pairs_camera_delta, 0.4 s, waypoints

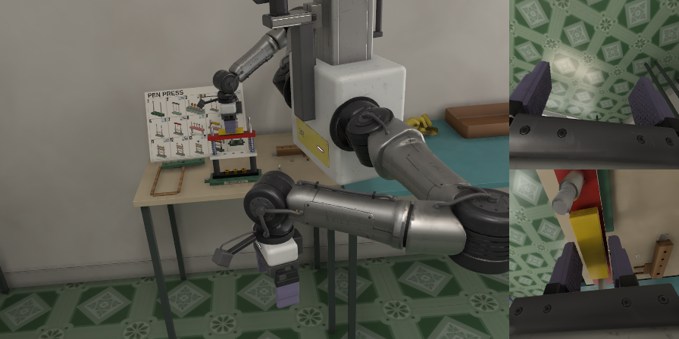R -87 -153 1786, 8 89 45, -2 -45 89, 34. L 41 202 886, 8 89 45, -30 -41 86, 94. Base. Camera 1628, -8 -89 -45

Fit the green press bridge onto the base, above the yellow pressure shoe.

R: position x=-8 y=-41 z=+11 rotation rx=+1.3 ry=+13.9 rz=+7.0 | L: position x=+0 y=+0 z=+0 | base forward=+0 left=+0 turn_left=+0.0
